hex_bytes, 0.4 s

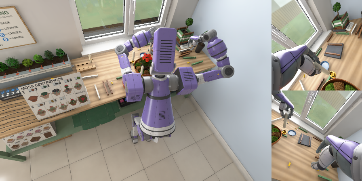R 551 791 979, 0 100 1, -30 -1 95, 22, tips 15 21 124, 15 73 125, 6 43 74, -10 40 66. L 224 865 1067, 0 100 0, -7 0 -100, 13, tips 15 -33 125, 24 -60 125, 7 -61 126, -10 -43 56. Base. Camera 1947, 8 84 53, 100 -9 0

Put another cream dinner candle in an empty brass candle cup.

800800800800800800C5B80080080080080080080080080080080080086C7E88917FD7FB836FFF7FC82080C7FC8007FF8067F580C800800800800800800
